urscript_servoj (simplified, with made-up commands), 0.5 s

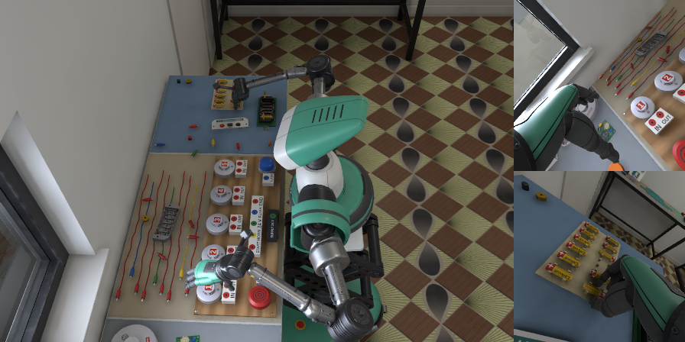R joints 70 102 -78 105 52 -73 108, 387 -627 17, 14 0 -99, 0 -100 0, 10, tips 15 29 124, 15 64 125, 7 44 75, -10 40 66, -22 39 60. L joints 100 110 -60 128 105 -77 7, 359 375 245, 0 0 -100, -97 26 0, 96, tips 15 12 123, 21 -106 124, 4 -106 125, -13 -107 122, -28 -104 102. Torso joints 220. Base. Camera 144 1052 1563, 6 -64 -77, -100 -6 -4
right: servoj([1.2296, 1.7730, -1.3641, 1.8286, 0.9086, -1.2682, 1.8918])
right: rq_move(229)
right: set_thumb([0.015, 0.029, 0.124])
right: set_index([0.015, 0.064, 0.125])
right: set_middle([0.007, 0.044, 0.075])
right: set_ring([-0.010, 0.040, 0.066])
right: set_little([-0.022, 0.039, 0.060])
left: servoj([1.7436, 1.9200, -1.0470, 2.2412, 1.8377, -1.3493, 0.1263])
left: rq_move(0)
left: set_thumb([0.015, 0.012, 0.123])
left: set_index([0.021, -0.106, 0.124])
left: set_middle([0.004, -0.106, 0.125])
left: set_ring([-0.013, -0.107, 0.122])
left: set_little([-0.028, -0.104, 0.102])
set_torso([0.220])
set_base([0.000, 0.000, 0.0000])

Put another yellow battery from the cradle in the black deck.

right: servoj([1.2290, 1.7717, -1.3653, 1.8256, 0.9087, -1.2656, 1.8913])
right: rq_move(241)
right: set_thumb([0.015, 0.030, 0.125])
right: set_index([0.015, 0.058, 0.125])
right: set_ring([-0.010, 0.040, 0.065])
right: set_little([-0.022, 0.039, 0.059])
left: servoj([1.7436, 1.9189, -1.0460, 2.2419, 1.8370, -1.3501, 0.1281])
set_base([0.000, 0.000, 0.0001])
